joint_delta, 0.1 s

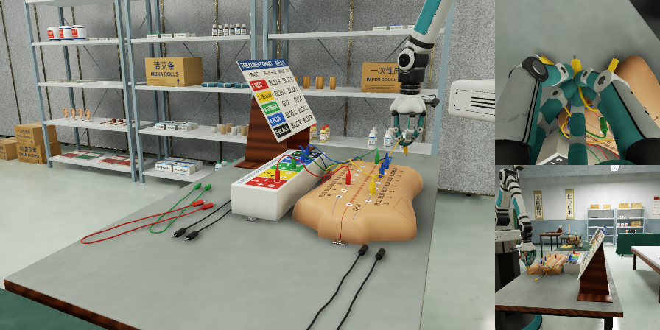R joints -9 30 126 0 24 -112, 470 65 115, 1 0 -100, -52 85 0, 13, tips 0 -21 147, 9 -4 147, 7 10 147, -6 9 148, -7 -3 148. Torso joints 767. Base. Camera -565 947 395, 91 -31 -27, -32 -95 -1

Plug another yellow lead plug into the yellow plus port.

R462451497500554489495t500505500i500500499m499499499r501498499l500501498 B500500500
